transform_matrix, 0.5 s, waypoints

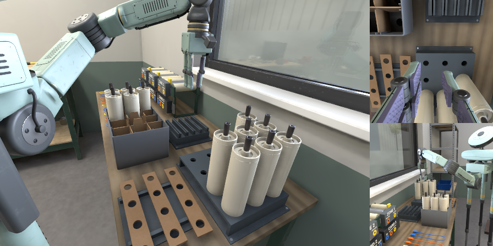R 578 -312 269, 0 1 -100, 64 -77 -1, 28. Base. Camera -2 -407 403, 88 18 -44, 22 -97 5
matrix: 0.771 0.636 -0.005 0.578 0.636 -0.771 0.006 -0.312 0.000 -0.008 -1.000 0.269; gripper: 0.028
base: 0.000 0.000 0.000

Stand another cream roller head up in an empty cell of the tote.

matrix: 0.772 0.636 -0.001 0.546 0.636 -0.772 0.001 -0.495 -0.001 -0.001 -1.000 0.255
